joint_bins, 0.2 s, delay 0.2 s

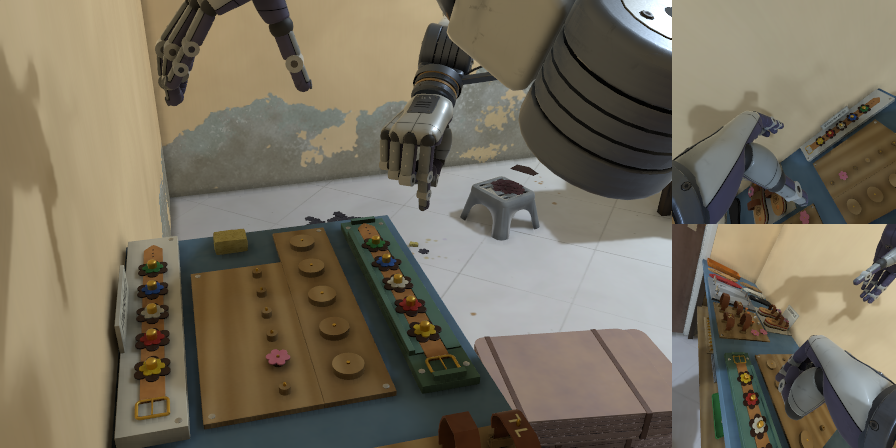R joints 44 67 -62 138 58 -35 17, 393 -96 152, 11 33 -94, 55 76 33, 0, tips 21 44 80, 17 48 124, 6 44 75, -10 40 66, -22 39 60. L joints 94 19 -69 89 59 -97 63, 611 28 355, 0 0 -100, -100 0 0, 96, tips 15 12 123, 21 -106 124, 4 -106 125, -13 -107 122, -28 -104 102. Torso joints 706. Base. Camera 608 659 546, -12 -87 -48, -99 14 -1

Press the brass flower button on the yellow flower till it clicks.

128 128 128 128 128 128 128 0 128 128 130 128 131 129 128 128 128 128 128 128 128 128 128 128 128 128 128 128 128 128 255 128 128 128 128 128 128 128 128 128 128 128 128 128 128 128 128 128 128 128
